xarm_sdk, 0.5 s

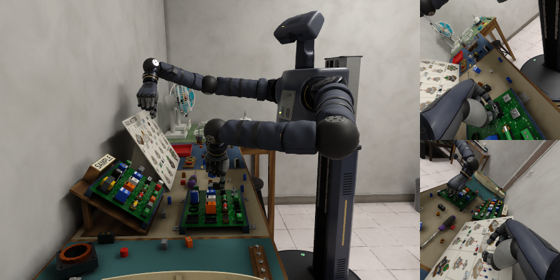R 646 -101 263, 0 0 -100, 18 98 0, 8, tips 15 31 124, 15 63 126, 7 44 74, -10 40 66, -21 39 59. L 425 196 59, 0 1 -100, 17 99 1, 3, tips 15 -34 125, 16 -59 126, 6 -44 74, -10 -40 66, -22 -39 60. Base. Camera 594 1065 401, -15 -97 -21, -99 16 -3
right.set_servo_cartesian([645.9, -101.5, 262.6, -180.0, -0.2, 169.9])
right.set_gripper_position(68)
right.move_thumb(15.4, 30.6, 124.0)
right.move_index(15.2, 62.8, 125.6)
right.move_middle(6.6, 43.9, 73.8)
right.move_ring(-9.7, 40.2, 65.8)
right.move_little(-21.2, 39.3, 59.4)
left.set_servo_cartesian([425.1, 195.7, 59.3, 179.7, -0.1, 170.4])
left.set_gripper_position(25)
left.move_thumb(14.8, -33.7, 124.6)
left.move_index(15.6, -59.4, 125.6)
left.move_middle(5.8, -43.7, 73.8)
left.move_ring(-9.9, -40.1, 66.2)
left.move_little(-21.6, -39.4, 59.7)
base.move(0.0, 0.0, 0.0)

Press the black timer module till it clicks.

right.set_servo_cartesian([645.8, -101.5, 262.5, -180.0, -0.2, 169.9])
right.move_thumb(15.2, 30.6, 123.9)
right.move_index(15.1, 62.6, 125.5)
right.move_middle(6.5, 43.7, 74.4)
right.move_ring(-9.8, 40.2, 66.3)
right.move_little(-21.1, 39.3, 59.8)
left.set_servo_cartesian([424.4, 195.7, 55.9, 179.7, -0.1, 170.4])
left.move_index(15.5, -59.5, 125.2)
left.move_middle(5.7, -43.7, 73.8)
left.move_ring(-10.3, -40.1, 66.4)
left.move_little(-21.5, -39.6, 59.8)
